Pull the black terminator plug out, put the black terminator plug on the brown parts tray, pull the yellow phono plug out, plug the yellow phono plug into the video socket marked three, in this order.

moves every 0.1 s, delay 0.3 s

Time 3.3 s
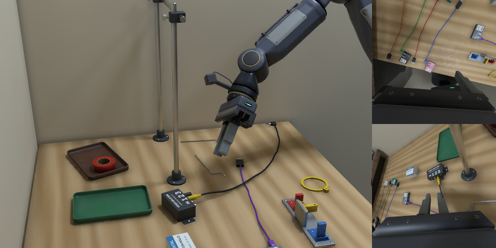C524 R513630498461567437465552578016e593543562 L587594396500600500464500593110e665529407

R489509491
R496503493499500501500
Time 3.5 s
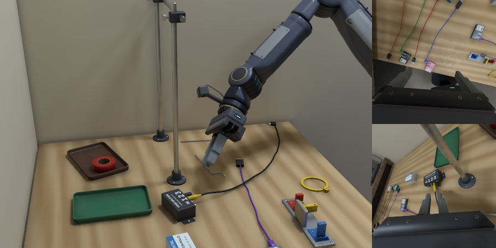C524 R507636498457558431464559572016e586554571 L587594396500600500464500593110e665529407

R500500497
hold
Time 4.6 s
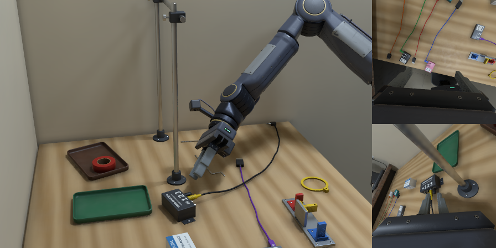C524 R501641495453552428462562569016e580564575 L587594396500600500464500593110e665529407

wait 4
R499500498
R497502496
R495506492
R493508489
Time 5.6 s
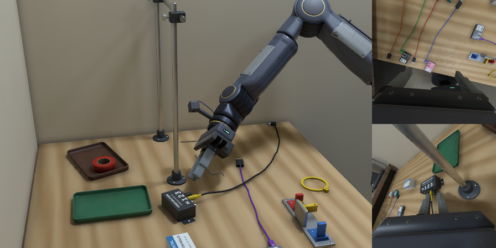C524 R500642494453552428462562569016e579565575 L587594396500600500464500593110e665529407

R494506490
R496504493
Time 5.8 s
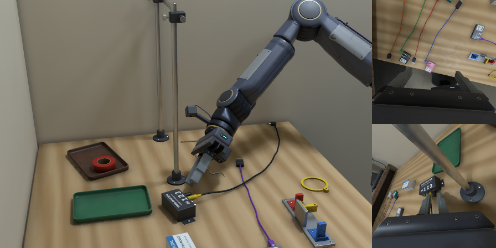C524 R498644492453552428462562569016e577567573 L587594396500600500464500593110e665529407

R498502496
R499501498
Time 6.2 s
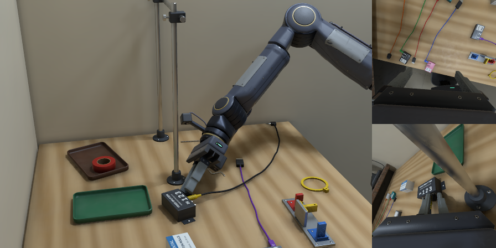C524 R496646488453552428462562569016e573570571 L587594396500600500464500593110e665529407

R501499500500500500484
R501499500
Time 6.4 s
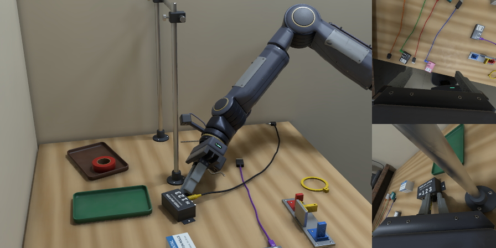C524 R495647487453552428462562569016e572571570 L587594396500600500464500593110e665529407

R501499500
hold
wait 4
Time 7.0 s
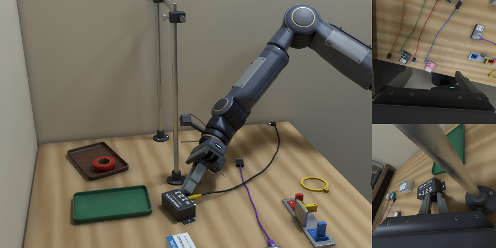C524 R495647487453552428462562569016e572571570 L587594396500600500464500593110e665529407

hold
hold
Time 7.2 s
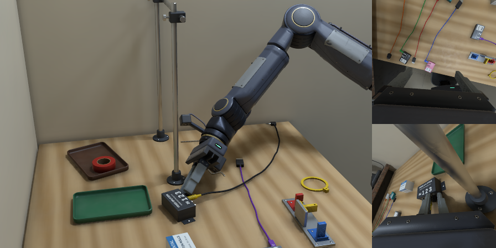C524 R495647487453552428462562569011e572571570 L587594396500600500464500593110e665529407

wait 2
R503499501
R504499502
R507499504
R511499505
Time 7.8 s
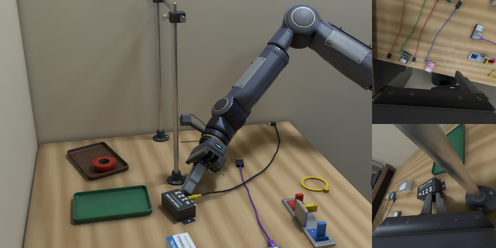C524 R495647487453552428462562569009e572571570 L587594396500600500464500593110e665529407

R514499507
R515498509
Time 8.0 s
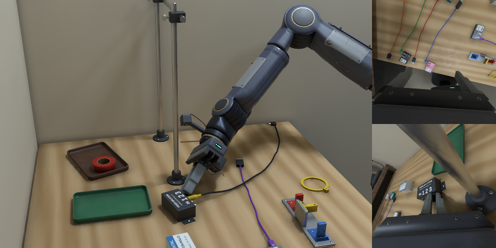C524 R495647487453552428462561569009e572571571 L587594396500600500464500593110e665529407

R511492513
R507488518501500500500
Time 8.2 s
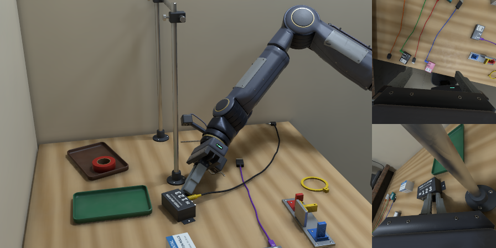C524 R496647487452551429462561569009e573572572 L587594396500600500464500593110e665529407

R504488531505500501500
R501490543508501502500
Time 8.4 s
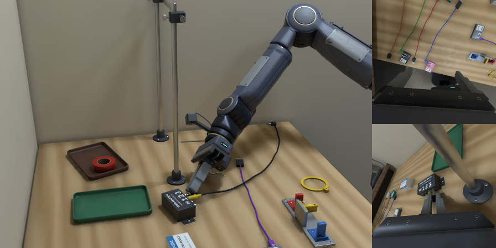C524 R499647490453552428462562569009e575571574 L587594396500600500464500593110e665529407

R495492547510502502500
R487494547512503502500
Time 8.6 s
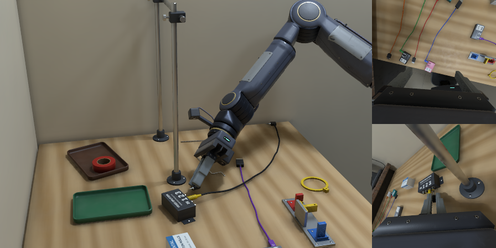C524 R501644494453552429462561570009e578568576 L587594396500600500464500593110e665529407

R475495539513506503500
R464497532512510503500
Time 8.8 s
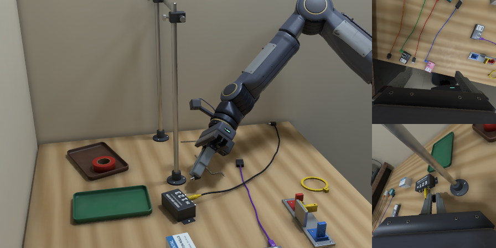C524 R501642502452555432462557573009e582562576 L587594396500600500464500593110e665529407

R455498526512512503500
R450498523512513503500
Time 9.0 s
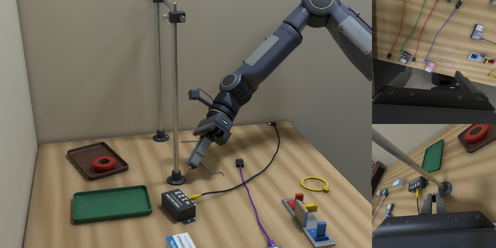C524 R498641513450560438463550578009e585558574 L587594396500600500464500593110e665529407

R448497522512514504500
R447497522512514504500
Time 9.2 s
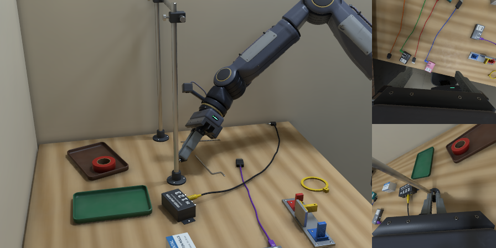C524 R491641520445564447467542585009e583556570 L587594396500600500464500593110e665529407

R447497522512514504500
R449497521511514504500
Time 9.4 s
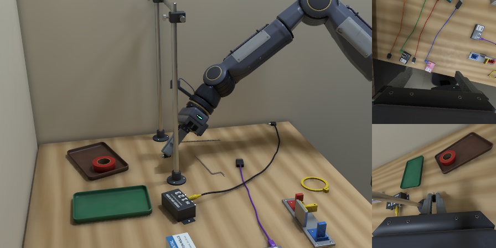C524 R480641525439567458474534591009e579556563 L587594396500600500464500593110e665529407

R449497521511514504500
R453497520511513504500
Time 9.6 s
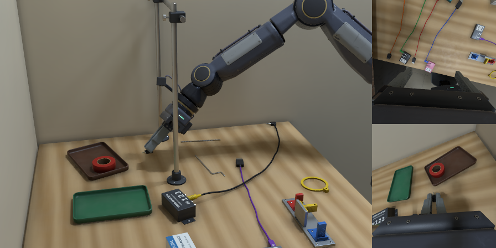C524 R469640530434569470483525595009e574558554 L587594396500600500464500593110e665529407

R460497516510511504500
R469497512508509503500
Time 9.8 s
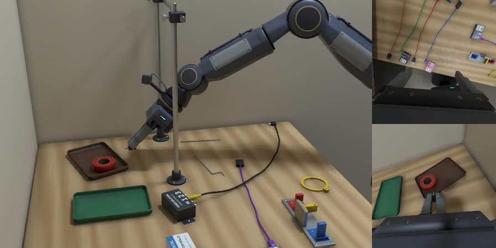C524 R457640535430569483492517598009e568562544 L587594396500600500464500593110e665529407

R479498508505507502500
R488500505503504501500
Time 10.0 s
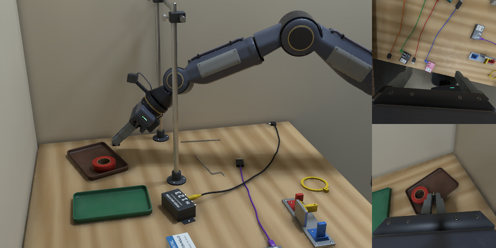C524 R447639539427568495501509600009e562570535 L587594396500600500464500593110e665529407

R495500503
hold
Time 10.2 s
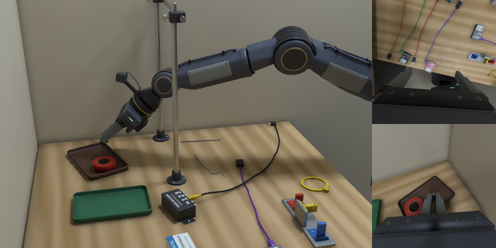C524 R440638542426567504507503600009e559578530 L587594396500600500464500593110e665529407

hold
hold
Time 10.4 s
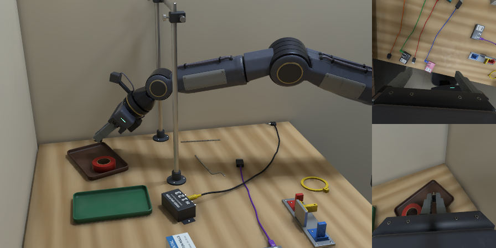C524 R437638543425566508511500599009e557583529 L587594396500600500464500593110e665529407

R501502499
R500507500
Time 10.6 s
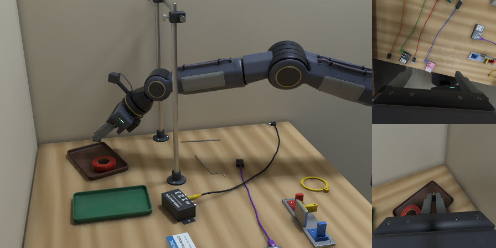C524 R436638543425566508511500599009e557584529 L587594396500600500464500593110e665529407

R499513500
R498518500
R498518500
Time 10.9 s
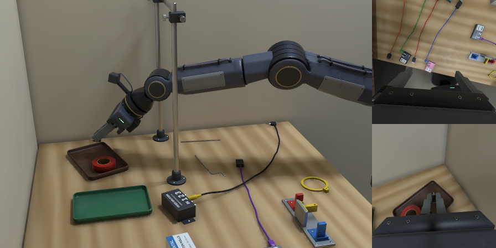C524 R436639543425566508511500599009e557585529 L587594396500600500464500593110e665529407

R499514501500500501500
R500507500
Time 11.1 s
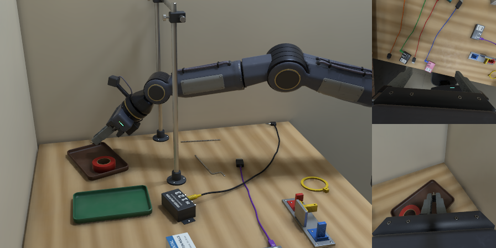C524 R436642543425566508511500599009e556587529 L587594396500600500464500593110e665529407

R501504500500500500513
hold
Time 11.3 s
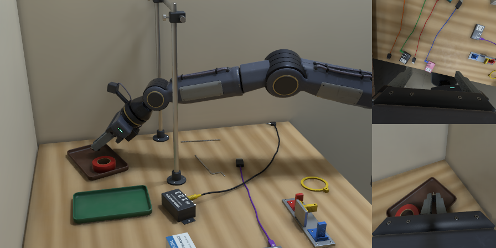C524 R435646543426566508511500599009e555591530 L587594396500600500464500593110e665529407

hold
hold
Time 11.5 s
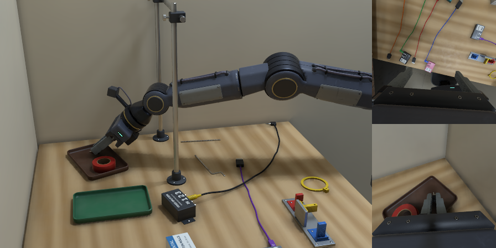C524 R435648543425566508511500599009e555592530 L587594396500600500464500593110e665529407

hold
hold
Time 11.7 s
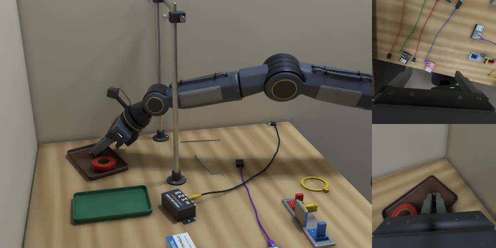C524 R434648543425566508511500599010e555592530 L587594396500600500464500593110e665529407

R503493500
R506486499
